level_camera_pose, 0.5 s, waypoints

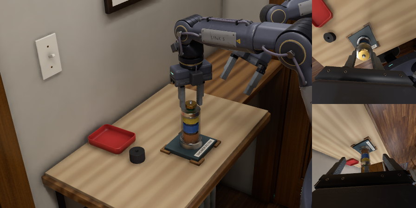R 216 574 1110, -49 83 -24, 44 0 -90, 110. L 74 595 1037, 0 100 0, 94 0 35, 43. Camera 1627, -2 50 87, 100 5 0
R554643527451583476544500410110 L519649509500600500594500535043

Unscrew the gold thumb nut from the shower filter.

R554644527450583476544500410110 L518649509500600500590500456043
